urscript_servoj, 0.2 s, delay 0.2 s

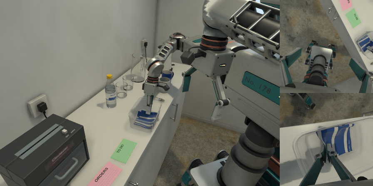R joints 119 84 -125 131 -117 80 -116, 417 -386 41, 14 17 -98, 63 74 22, 3. L joints 125 9 -83 91 -101 124 -136, 418 -14 349, 0 0 -100, 0 -100 0, 144. Torso joints 252. Camera 745 336 656, -30 -80 -53, -94 33 3
servoj([2.0698, 1.4683, -2.1817, 2.2821, -2.0400, 1.4002, -2.0311]) # right
rq_move(250) # right
servoj([2.1883, 0.1533, -1.4568, 1.5894, -1.7673, 2.1565, -2.3742]) # left
rq_move(0) # left
set_torso([0.252])

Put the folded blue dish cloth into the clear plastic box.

servoj([2.0490, 1.4678, -2.1915, 2.2777, -2.0577, 1.3906, -2.0284]) # right
rq_move(255) # right
